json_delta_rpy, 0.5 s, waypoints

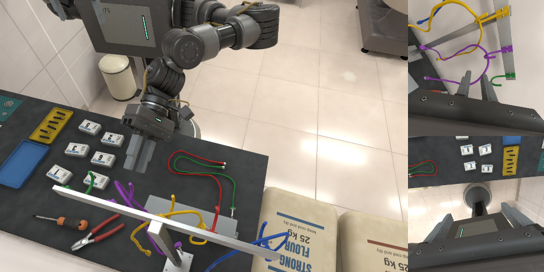R 313 -43 466, 0 0 -100, 0 -100 0, 110. L 742 240 411, 92 -13 -36, 24 -54 81, 23. Base. Camera 953 410 879, -55 -6 -83, -14 99 2

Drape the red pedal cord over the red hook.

{"right": {"position": {"x": 0.6, "y": -0.2, "z": -0.2}}, "left": {"position": {"x": -98.8, "y": -9.4, "z": -135.6}, "rotation": {"roll": 17.9, "pitch": 26.8, "yaw": -6.7}}}
